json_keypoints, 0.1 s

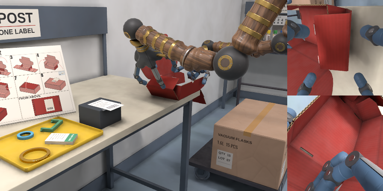R 654 -171 903, 2 84 -54, 100 -3 0, 179, tips 0 -99 181, -25 0 111, 3 100 180, 17 0 147. L 660 116 974, -2 -63 -77, -69 57 -45, 124, tips 0 71 179, 72 0 179, 0 -72 179, -72 0 179. Base. Camera -37 1197 1264, 56 -78 -29, -81 -59 0
{"right": {"points": [652.1, -272.2, 967.3, 555.0, -168.5, 903.3, 753.8, -173.4, 902.6], "thumb": [0.0, -98.7, 180.9], "index": [-25.3, -0.1, 111.3], "middle": [3.1, 99.8, 180.4], "ring": [16.8, -0.2, 146.5]}, "left": {"points": [662.5, 191.4, 1067.1, 610.2, 156.7, 942.1, 708.9, 74.4, 1006.2], "thumb": [0.0, 71.3, 179.3], "index": [72.0, 0.1, 178.8], "middle": [-0.3, -71.9, 178.9], "ring": [-72.1, -0.4, 178.9]}, "base": [0.0, 0.0, 0.000]}

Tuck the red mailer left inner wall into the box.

{"right": {"points": [652.1, -272.3, 967.3, 562.4, -168.7, 903.2, 746.4, -173.3, 902.7], "thumb": [0.0, -97.4, 181.3], "index": [-25.8, 0.0, 113.3], "middle": [3.2, 97.0, 181.1], "ring": [20.7, -0.2, 142.3]}, "left": {"points": [663.0, 214.6, 1043.4, 610.0, 161.2, 925.4, 710.2, 90.0, 1000.4], "thumb": [0.0, 71.4, 179.3], "index": [72.3, -0.1, 178.9], "middle": [-0.4, -72.2, 178.9], "ring": [-71.3, -0.1, 178.8]}}
